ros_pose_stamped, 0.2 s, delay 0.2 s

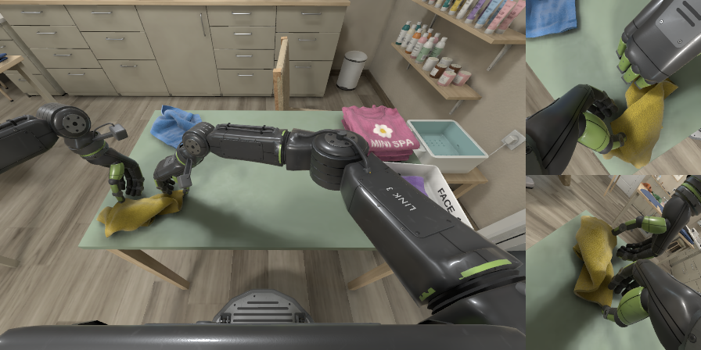R 429 257 22, 0 5 -100, 2 100 5, 29, tips 15 25 125, 21 69 126, 4 69 125, -12 69 122, -27 72 110. L 396 372 50, -63 -4 -78, -78 13 62, 38, tips 15 -21 125, 21 -74 125, 4 -73 125, -12 -74 122, -28 -76 109. Base. Head 0 52. Camera 98 4 521, 62 0 -79, 0 -100 0
right_pose: {position: {x: 0.4293, y: 0.2572, z: 0.0221}, orientation: {x: -0.012, y: -1.000, z: -0.027, w: 0.000}}
right_gripper: {position: 0.0295}
right_thumb: {thumb_x: 0.0151, thumb_y: 0.0246, thumb_z: 0.1246}
right_index: {index_x: 0.0209, index_y: 0.0690, index_z: 0.1255}
right_middle: {middle_x: 0.0039, middle_y: 0.0691, middle_z: 0.1252}
right_ring: {ring_x: -0.0124, ring_y: 0.0687, ring_z: 0.1216}
right_little: {little_x: -0.0275, little_y: 0.0717, little_z: 0.1096}
left_pose: {position: {x: 0.3962, y: 0.3718, z: 0.0504}, orientation: {x: 0.626, y: -0.705, z: -0.205, w: 0.262}}
left_gripper: {position: 0.0376}
left_thumb: {thumb_x: 0.0151, thumb_y: -0.0207, thumb_z: 0.1245}
left_index: {index_x: 0.0211, index_y: -0.0735, index_z: 0.1253}
left_middle: {middle_x: 0.0038, middle_y: -0.0732, middle_z: 0.1253}
left_ring: {ring_x: -0.0121, ring_y: -0.0739, ring_z: 0.1220}
left_little: {little_x: -0.0278, little_y: -0.0757, little_z: 0.1092}
base: {forward: 0.0000, left: 0.0000, turn_left: 0.000}
head: {pan: -0.001, tilt: 0.906}

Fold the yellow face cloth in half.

right_pose: {position: {x: 0.4297, y: 0.2572, z: 0.0202}, orientation: {x: -0.012, y: -1.000, z: -0.028, w: 0.000}}
right_thumb: {thumb_x: 0.0152, thumb_y: 0.0239, thumb_z: 0.1248}
right_index: {index_x: 0.0209, index_y: 0.0689, index_z: 0.1256}
right_middle: {middle_x: 0.0039, middle_y: 0.0692, middle_z: 0.1252}
right_ring: {ring_x: -0.0124, ring_y: 0.0686, ring_z: 0.1216}
right_little: {little_x: -0.0274, little_y: 0.0715, little_z: 0.1096}
left_pose: {position: {x: 0.3953, y: 0.3716, z: 0.0428}, orientation: {x: 0.627, y: -0.705, z: -0.205, w: 0.259}}
left_gripper: {position: 0.0377}
left_thumb: {thumb_x: 0.0153, thumb_y: -0.0208, thumb_z: 0.1245}
left_index: {index_x: 0.0210, index_y: -0.0729, index_z: 0.1252}
left_ring: {ring_x: -0.0120, ring_y: -0.0740, ring_z: 0.1219}
left_little: {little_x: -0.0270, little_y: -0.0756, little_z: 0.1091}
